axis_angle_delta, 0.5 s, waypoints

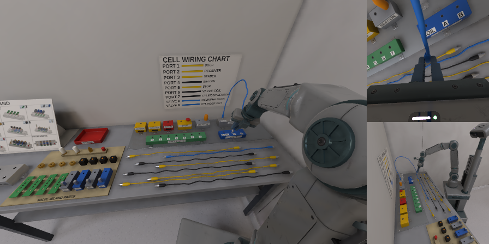R 551 31 168, 35 20 -92, -1 -98 -21, 11. Base. Head 14 37. Camera 7 172 579, 77 20 -61, 25 -97 0

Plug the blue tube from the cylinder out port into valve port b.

position: 4.7 -9.4 0.8; rotation: -0.23 -0.83 0.50 21.2; gripper: 0.0
base: 0.0 0.0 0.0
head: 0.0 0.1
